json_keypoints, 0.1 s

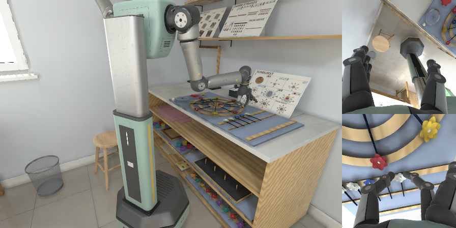R 464 -487 881, 9 -6 -99, 84 -54 11, 18, tips 0 -19 145, 23 102 130, 0 17 147, -23 101 131. L 411 330 1315, 0 0 -100, 0 -100 0, 126, tips 0 76 145, 23 -74 147, 0 -74 147, -23 -74 147. Base. Camera -792 -690 1308, 78 50 -38, 53 -85 -2
{"right": {"points": [453.7, -479.4, 1000.3, 448.6, -476.5, 879.0, 480.1, -496.8, 883.0], "thumb": [0.0, -18.8, 145.2], "index": [23.0, 101.9, 129.5], "middle": [0.0, 16.5, 146.7], "ring": [-23.0, 101.0, 130.7]}, "left": {"points": [411.3, 330.0, 1435.3, 411.1, 256.9, 1315.3, 411.0, 403.0, 1315.3], "thumb": [0.0, 75.7, 144.9], "index": [23.0, -74.0, 146.6], "middle": [0.0, -74.0, 146.6], "ring": [-23.0, -74.0, 146.6]}, "base": [0.0, 0.0, 0.000]}

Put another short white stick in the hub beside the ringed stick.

{"right": {"points": [431.6, -524.2, 990.6, 426.0, -521.5, 869.2, 458.9, -540.4, 873.3], "thumb": [0.0, -18.4, 145.1], "index": [23.0, 101.9, 129.4], "middle": [0.0, 17.6, 146.6], "ring": [-23.0, 103.5, 128.2]}, "left": {"points": [411.2, 329.5, 1435.4, 411.0, 256.7, 1315.3, 410.9, 402.8, 1315.5]}, "base": [0.2, 0.0, 0.000]}
